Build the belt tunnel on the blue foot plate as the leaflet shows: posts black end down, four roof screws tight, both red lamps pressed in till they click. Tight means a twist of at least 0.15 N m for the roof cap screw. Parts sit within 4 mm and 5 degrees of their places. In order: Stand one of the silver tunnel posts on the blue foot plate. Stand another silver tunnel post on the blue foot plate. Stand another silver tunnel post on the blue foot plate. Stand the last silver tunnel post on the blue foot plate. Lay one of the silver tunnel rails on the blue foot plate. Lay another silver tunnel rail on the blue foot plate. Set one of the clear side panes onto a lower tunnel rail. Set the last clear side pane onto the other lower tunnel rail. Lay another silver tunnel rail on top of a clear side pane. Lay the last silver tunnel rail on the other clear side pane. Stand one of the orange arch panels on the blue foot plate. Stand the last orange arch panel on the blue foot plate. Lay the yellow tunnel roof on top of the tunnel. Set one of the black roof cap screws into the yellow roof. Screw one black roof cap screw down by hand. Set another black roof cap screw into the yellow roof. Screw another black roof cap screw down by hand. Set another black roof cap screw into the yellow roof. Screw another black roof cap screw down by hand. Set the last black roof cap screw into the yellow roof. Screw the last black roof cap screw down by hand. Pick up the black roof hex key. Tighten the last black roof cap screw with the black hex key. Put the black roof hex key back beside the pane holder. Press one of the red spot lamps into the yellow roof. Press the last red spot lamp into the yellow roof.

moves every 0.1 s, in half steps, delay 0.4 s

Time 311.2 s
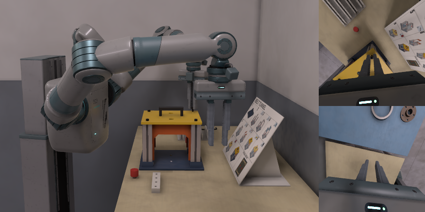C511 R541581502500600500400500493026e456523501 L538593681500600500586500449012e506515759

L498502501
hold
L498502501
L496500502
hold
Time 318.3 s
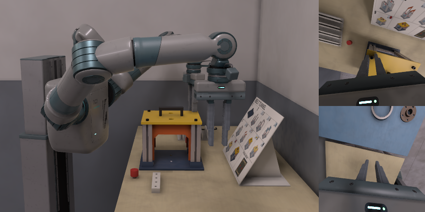C511 R541581502500600500400500493026e456524501 L538595680499600500559501419020e508519759

hold
L496498502499476498500
hold
hold
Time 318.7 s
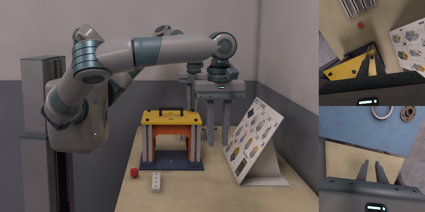C511 R541581502500600500400500493026e456524501 L538595681499600500598501481020e505513757

hold
L498498501500548500480
L498498501500598500500e522532509
L498500501500636500500
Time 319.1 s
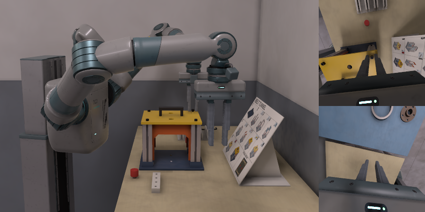C511 R541581502500600500400500493026e456524501 L538595681500600500600500499020e503511757

L498500501500650500500e531546514
L498500501498654501500
L498500501500656500500e527544509
L498500501498656501500
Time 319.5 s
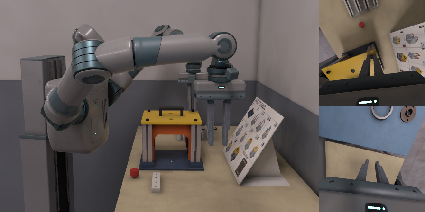C511 R541581502500600500400500493026e456524501 L538595681500600500591500458012e506514758

L498500501500656500500
L500500500500654500500e524540504
L500500500500654500500
L499500498500654500500e521534501
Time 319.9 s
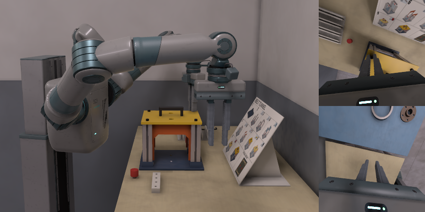C511 R541581502500600500400500493026e456523501 L538595681500600500536500407012e509520760

L497500499500656500500
L497500499498656501500e520534499
L497500499498656501500
L497500499498654501500
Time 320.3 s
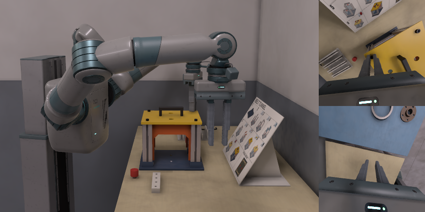C511 R541581502500600500400500493026e456524501 L538595681500600500441500419012e513528762

L497500499500654500500e519534498
L497500499500654500500
L497500499500656500500e516530497
L497500499498656501500
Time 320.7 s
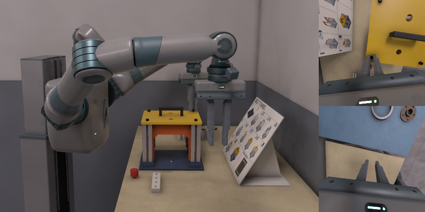C511 R541581502500600500400500493026e456523501 L538595681500600500400500495012e516534763

L497500499498656501500e516532497
L497500499498654501500
L497500499500654500500e515528495
L496500500500656500500
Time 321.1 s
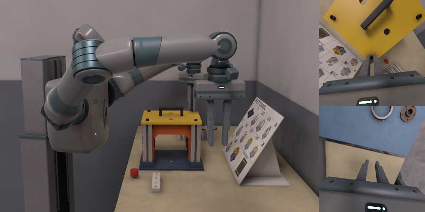C511 R541581502500600500400500493026e456524501 L539595681500600500433500574012e518539762

L496500500500656500500e514528493
L496500500501656502500
L496500500501646502500e514526493
L496500500501606502500
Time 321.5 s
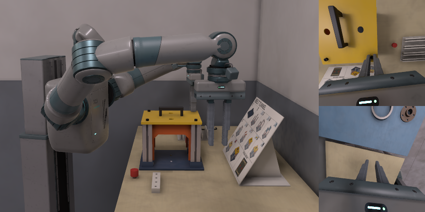C511 R541581502500600500400500493026e456524501 L539595681500600500514500599012e521544762

hold
hold
L498500501498506501500
hold
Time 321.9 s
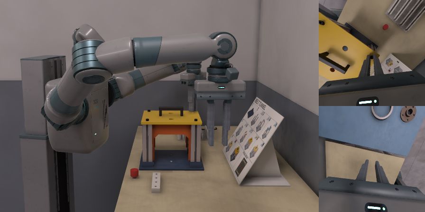C511 R541581502500600500400500493026e456524501 L538595681500600500578500563012e522547761

hold
L496500502500500500500
L496500502500474500510
L496500502500426500508
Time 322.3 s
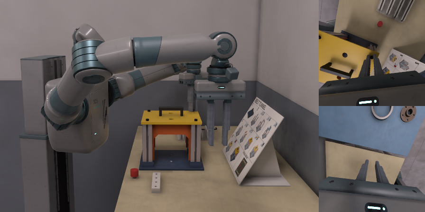C511 R541581502500600500400500493026e456523501 L538595681500600500587500549012e523549762

L498498501500382500500e494482501
L498498501500358500500
L498498501500350500500e488468499
L498498501500346500500
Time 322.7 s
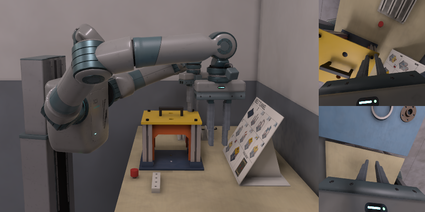C511 R541581502500600500400500493026e456524501 L538596681500600500579500561020e522548762

L498496501500346500500
L498498501500344500500e488470499
L498498501500344500500
L498498501502344499500
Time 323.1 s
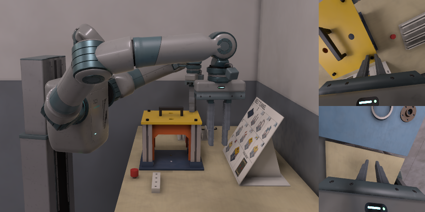C511 R541581502500600500400500493026e456524501 L538596681500600500509500600020e520544762

L498498501502346499500e488468497
L498498501500346500500
L498498501500346500500e485466496
L498498501500344500500
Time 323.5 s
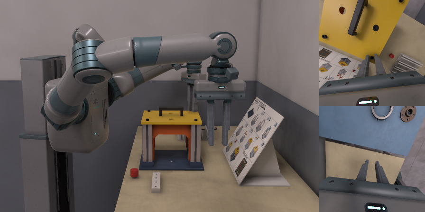C511 R541581502500600500400500493026e456523501 L538596681500600500428500570020e518539763

L498498501500344500500
L498498501500344500500e486466494
L498498501502346499500
L498498501500346500500
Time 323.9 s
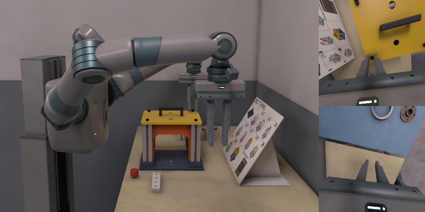C511 R541581502500600500400500493026e456524501 L538596681500600500401500489020e516534762

L496498502500346500500e484464490
L498498501500344500500
L498498501500344500500e481458487
L498498501500344500500
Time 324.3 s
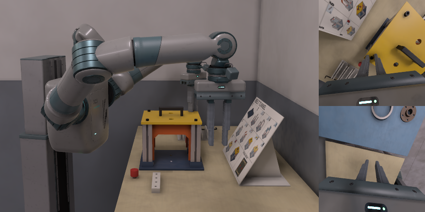C511 R541581502500600500400500493026e456523501 L538596681500600500437500422020e514529762

L498498501500346500500
L498498501502346499500e480458485
L498498501502346499500
L498498501500344500500e474450479
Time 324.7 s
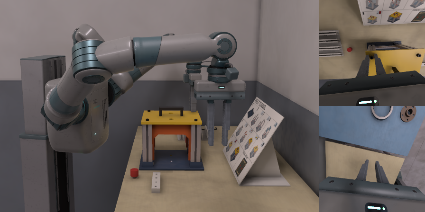C511 R541581502500600500400500493026e456524501 L538596680499600500531500405020e510522760

L498498501499372498500
L496498502499418498500
hold
hold
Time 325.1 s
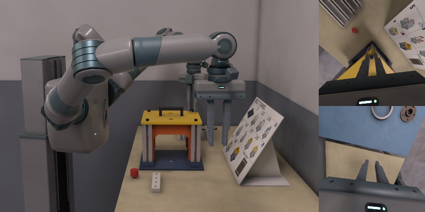C511 R541581502500600500400500493026e456524501 L538596681499600501589501454020e507517759

hold
hold
L498498501500550500480
L498498501500598500500
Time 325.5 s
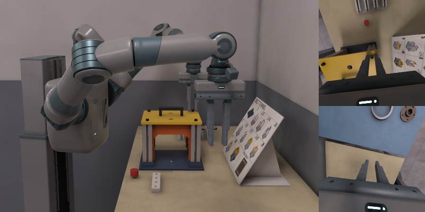C511 R541581502500600500400500493026e456524501 L538596681500600500600500499020e504511757

L499500503500636500500e528544513
L499500503500650500500
L499500503500654500500
L498500501500654500500e527544509
